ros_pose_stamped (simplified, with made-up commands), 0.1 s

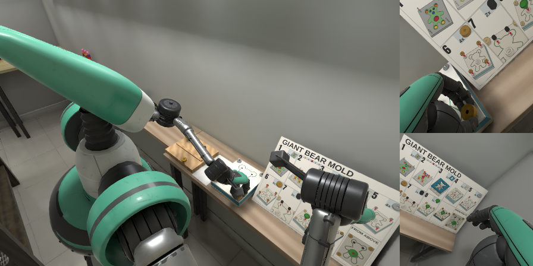R 337 -400 369, 0 0 -100, 100 0 0, 96, tips 15 -12 123, 21 106 124, 4 106 125, -13 107 122, -28 104 102. L 413 -78 65, 0 0 -100, -100 1 0, 17, tips 17 -31 124, 24 -64 125, 4 -63 125, -10 -43 56, -22 -42 51. Base. Camera -12 -479 810, 42 68 -60, 83 -55 -3
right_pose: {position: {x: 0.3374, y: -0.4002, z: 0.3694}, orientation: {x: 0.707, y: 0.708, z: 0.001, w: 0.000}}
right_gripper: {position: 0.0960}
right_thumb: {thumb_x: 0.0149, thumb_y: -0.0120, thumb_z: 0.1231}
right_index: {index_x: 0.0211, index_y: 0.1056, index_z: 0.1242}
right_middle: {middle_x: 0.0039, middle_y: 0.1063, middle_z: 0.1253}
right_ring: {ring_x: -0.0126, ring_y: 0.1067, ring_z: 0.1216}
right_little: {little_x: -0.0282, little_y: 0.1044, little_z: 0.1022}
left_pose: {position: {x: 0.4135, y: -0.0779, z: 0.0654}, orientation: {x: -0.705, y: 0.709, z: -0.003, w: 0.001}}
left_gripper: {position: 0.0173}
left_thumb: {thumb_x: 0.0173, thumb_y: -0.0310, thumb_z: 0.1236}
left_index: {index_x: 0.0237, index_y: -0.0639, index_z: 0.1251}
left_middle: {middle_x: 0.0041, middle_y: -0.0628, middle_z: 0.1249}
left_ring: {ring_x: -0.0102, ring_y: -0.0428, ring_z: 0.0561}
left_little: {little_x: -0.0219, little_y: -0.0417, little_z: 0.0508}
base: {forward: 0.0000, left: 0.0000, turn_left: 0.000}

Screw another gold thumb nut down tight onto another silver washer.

right_pose: {position: {x: 0.3382, y: -0.4004, z: 0.3691}, orientation: {x: 0.707, y: 0.708, z: 0.000, w: 0.000}}
left_pose: {position: {x: 0.4133, y: -0.0779, z: 0.0623}, orientation: {x: -0.680, y: 0.733, z: -0.003, w: 0.001}}
left_gripper: {position: 0.0022}
left_thumb: {thumb_x: 0.0083, thumb_y: -0.0610, thumb_z: 0.1096}
left_index: {index_x: 0.0213, index_y: -0.0468, index_z: 0.1191}
left_middle: {middle_x: 0.0050, middle_y: -0.0476, middle_z: 0.1182}
left_ring: {ring_x: -0.0106, ring_y: -0.0422, ring_z: 0.0559}
left_little: {little_x: -0.0213, little_y: -0.0410, little_z: 0.0511}
